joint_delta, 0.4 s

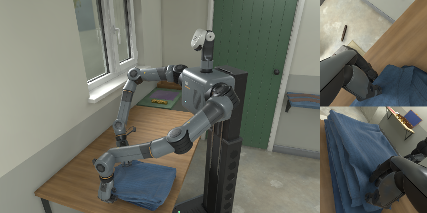R joints 77 54 -121 88 -16 22 80, 499 -93 66, -1 -1 -100, 11 99 -1, 25, tips 17 26 124, 25 68 125, 6 68 125, -14 68 121. L joints 62 26 -76 55 73 -70 80, 635 101 49, -46 -35 -82, -64 -51 58, 6, tips 16 -27 124, 24 -49 124, 6 -50 125, -13 -48 121. Torso joints 756. Base. Camera 709 962 895, -34 -85 -41, -92 39 -3

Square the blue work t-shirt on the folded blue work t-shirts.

R499498500497501501500501t499500500i500501500m500501500r500500500 L499497499498498502501494t504462484i498520490m500509494r500500500 B500500500
